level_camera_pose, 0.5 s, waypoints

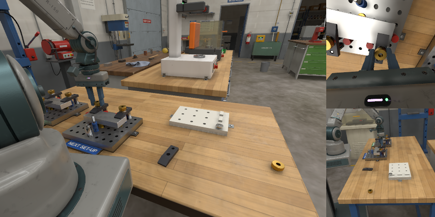R -272 249 583, 0 100 0, -100 0 10, 26. Base. Camera 342, -1 44 90, 100 3 0
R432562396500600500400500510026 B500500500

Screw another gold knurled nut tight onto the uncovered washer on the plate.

R432562396500600500400500508038
